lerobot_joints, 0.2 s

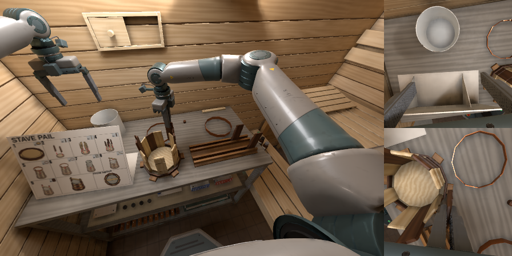R joints 98 15 -100 86 -81 83 10, 637 -16 1050, -1 -1 -100, 87 -49 0, 7. L joints 105 38 -91 68 98 -102 31, 723 336 1198, 0 0 -100, 0 -100 0, 128. Torso joints 780. Base. Camera 137 -17 1508, 69 -17 -71, -24 -97 0
{"right_j1.pos": 98.3, "right_j2.pos": 15.0, "right_j3.pos": -100.0, "right_j4.pos": 86.4, "right_j5.pos": -81.4, "right_j6.pos": 83.2, "right_j7.pos": 9.7, "right_grip.pos": 5, "left_j1.pos": 105.0, "left_j2.pos": 37.6, "left_j3.pos": -91.1, "left_j4.pos": 67.8, "left_j5.pos": 97.9, "left_j6.pos": -101.7, "left_j7.pos": 31.0, "left_grip.pos": 100, "t1.pos": 780.0, "forward.pos": 0.0, "left.pos": 0.0, "turn_left.pos": 0.0}

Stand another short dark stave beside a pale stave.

{"right_j1.pos": 98.1, "right_j2.pos": 13.3, "right_j3.pos": -99.8, "right_j4.pos": 84.8, "right_j5.pos": -81.7, "right_j6.pos": 82.9, "right_j7.pos": 10.3, "right_grip.pos": 0, "left_j1.pos": 105.0, "left_j2.pos": 37.5, "left_j3.pos": -91.1, "left_j4.pos": 67.8, "left_j5.pos": 97.9, "left_j6.pos": -101.7, "left_j7.pos": 31.1, "left_grip.pos": 100, "t1.pos": 780.0, "forward.pos": 0.2, "left.pos": -0.1, "turn_left.pos": 0.0}
